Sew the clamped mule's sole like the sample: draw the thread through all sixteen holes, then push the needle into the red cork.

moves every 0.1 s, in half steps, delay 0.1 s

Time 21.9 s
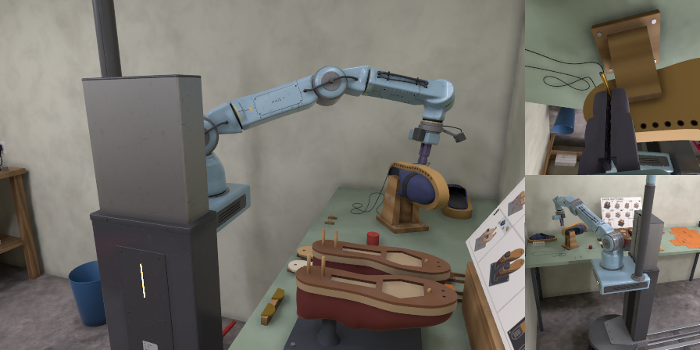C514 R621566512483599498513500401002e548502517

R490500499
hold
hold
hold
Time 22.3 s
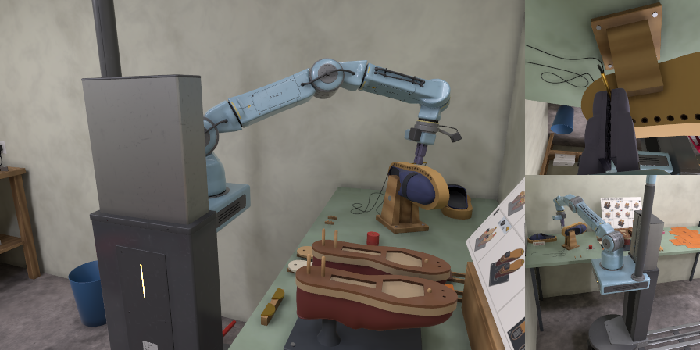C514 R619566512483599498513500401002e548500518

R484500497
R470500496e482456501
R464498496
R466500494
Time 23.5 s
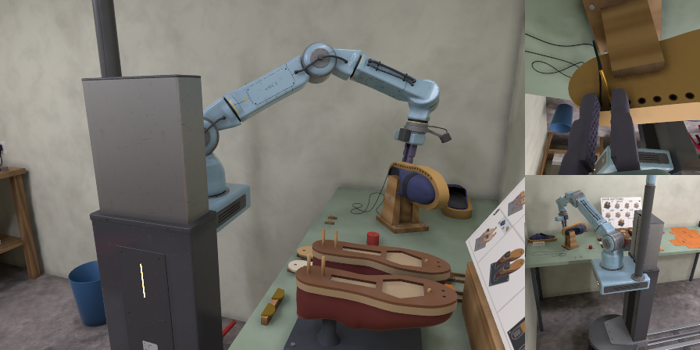C514 R611566511483599498513500401012e542489519

R506480498500500496500
R504464496501500490500
R478468493497500488500
R450486491491498487500
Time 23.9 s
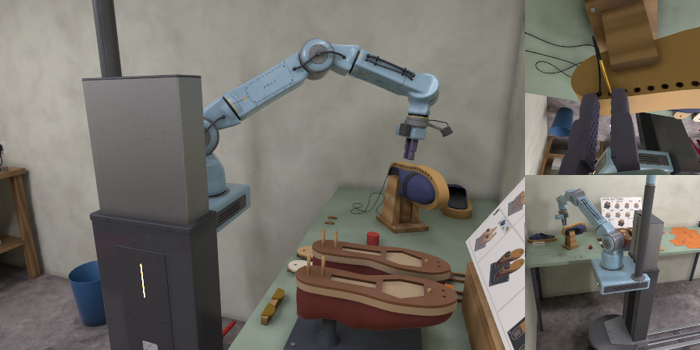C514 R611561510488599498513499401012e541486519

R438498492487498491500
R440506490486500495500
R466524494490500499500
R492536499494500500500
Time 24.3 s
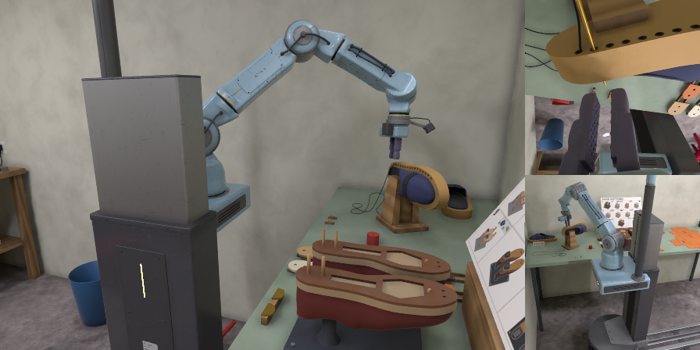C514 R598562508494599488514489402012e530473524

R504528502496500500500
R502510500
hold
hold
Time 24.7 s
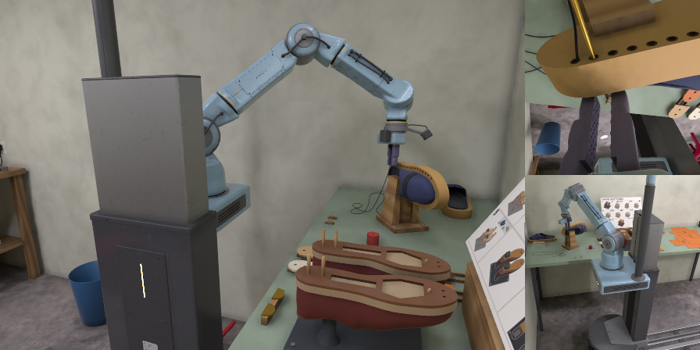C514 R599566509494599486514487402012e531475526

R502502504
R502502506500500500488
hold
hold
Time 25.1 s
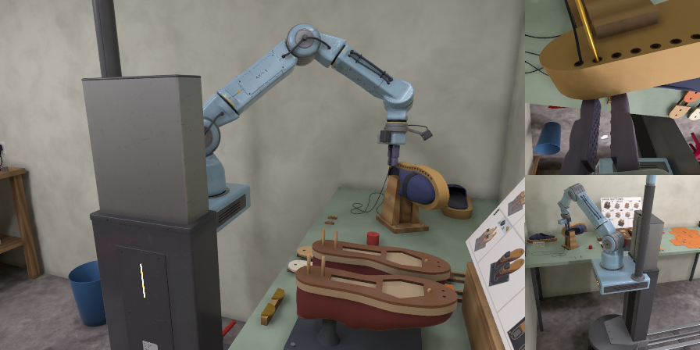C514 R599566509494599486514487402008e532475526

R500500500
hold
hold
R498500500
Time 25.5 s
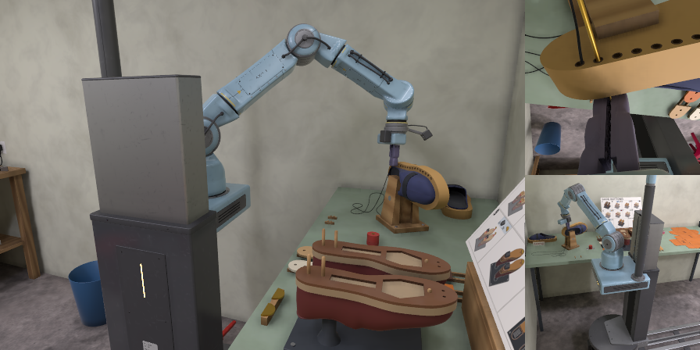C514 R599566509494599486514487402002e532475526

R486500499
R472500496e486480493
R454502493
R446504493
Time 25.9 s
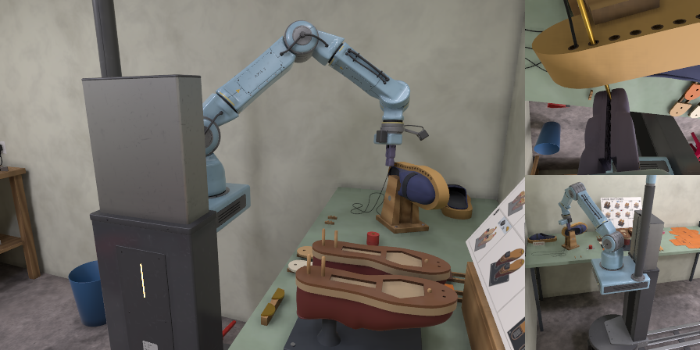C514 R594566508494599486514487402002e528471525

R458506497
R478508499
R492506498
R496502500500500502510
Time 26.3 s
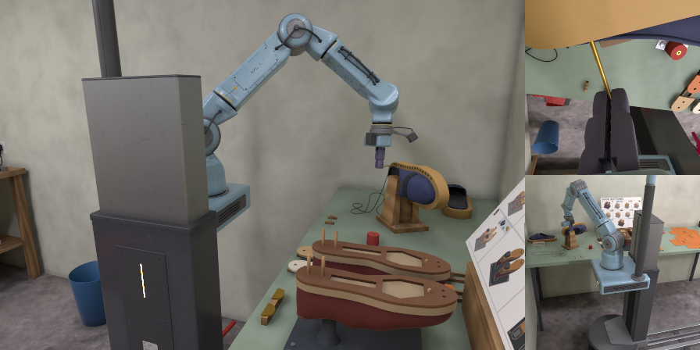C514 R588567508494599486514487402002e526468526

R498500500500500500506
hold
hold
R504498500
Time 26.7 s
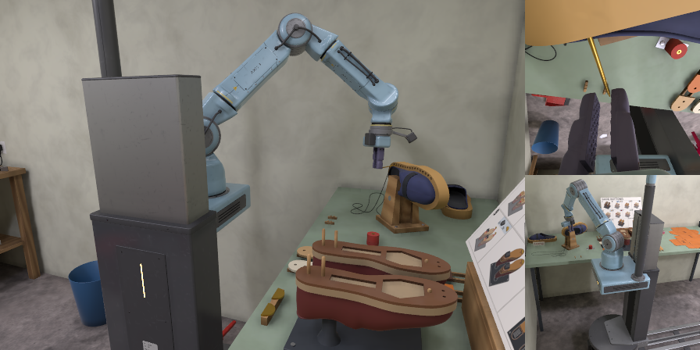C514 R587567508494599486514487402012e525468526

R514496499500500498500
R526494498500500496500
R542494503500500494500
R552498507500500494500
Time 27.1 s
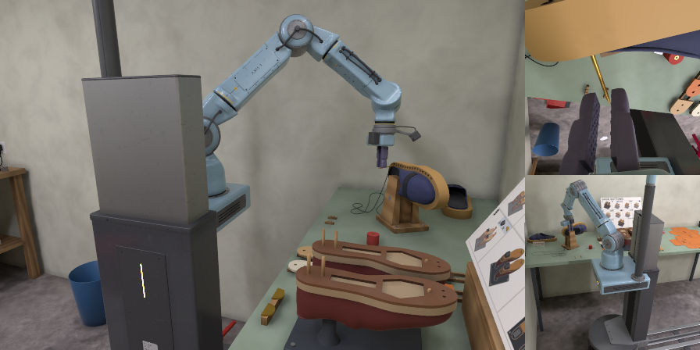C514 R591566508496599487514487402012e526469525

R542500509500500494500
R526502506
R512500503
R504500502
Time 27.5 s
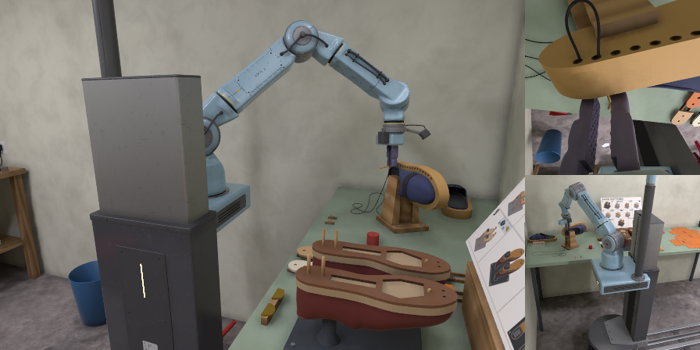C514 R599566509499599487513487402012e530473526

hold
R500500500
hold
hold
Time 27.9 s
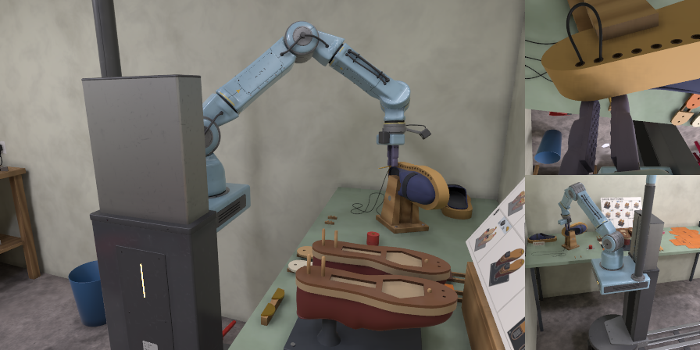C514 R599566509499599487513487402012e530473526

hold
R500500500502500500488
hold
hold
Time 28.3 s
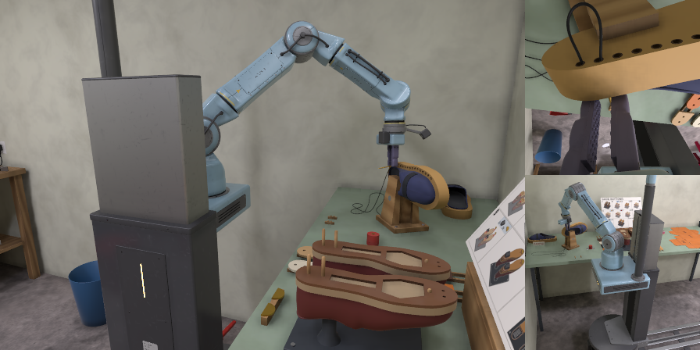C514 R599566509499599488513488402003e530473526

hold
hold
hold
R496500500498500504500
